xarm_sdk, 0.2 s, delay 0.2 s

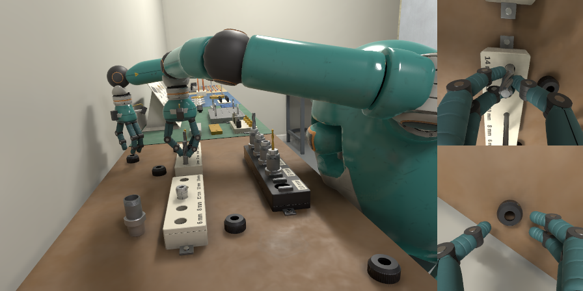R 686 -334 913, 1 -1 -100, -70 71 -1, 50, tips 0 -34 145, 12 34 147, -12 33 147. L 494 -146 937, 0 1 -100, 100 1 0, 0, tips 0 9 145, 12 -13 147, -12 0 143. Base. Camera 445 675 1175, -6 -96 -27, -99 8 -7
right.set_servo_cartesian([685.5, -333.6, 913.0, -179.2, -0.2, -135.6])
right.set_gripper_position(339)
right.move_thumb(0.0, -34.1, 145.4)
right.move_index(11.5, 33.6, 146.9)
right.move_middle(-11.5, 33.1, 147.0)
left.set_servo_cartesian([493.5, -146.5, 937.2, 180.0, -0.6, 90.6])
left.set_gripper_position(0)
left.move_thumb(0.0, 9.4, 145.0)
left.move_index(11.5, -13.3, 147.5)
left.move_middle(-11.5, -0.5, 143.0)
base.move(0.0, 0.0, 0.0)

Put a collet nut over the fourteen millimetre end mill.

right.set_servo_cartesian([685.5, -333.4, 913.0, -179.2, -0.2, -135.6])
right.move_thumb(0.0, -34.6, 146.0)
right.move_index(11.5, 34.3, 146.8)
right.move_middle(-11.5, 33.2, 147.1)
left.set_servo_cartesian([493.1, -146.6, 949.4, 180.0, -0.6, 90.6])
left.move_thumb(0.0, 4.0, 143.0)
left.move_index(11.5, -2.7, 143.4)
left.move_middle(-11.5, -2.5, 144.7)
base.move(0.0, 0.1, 0.0)
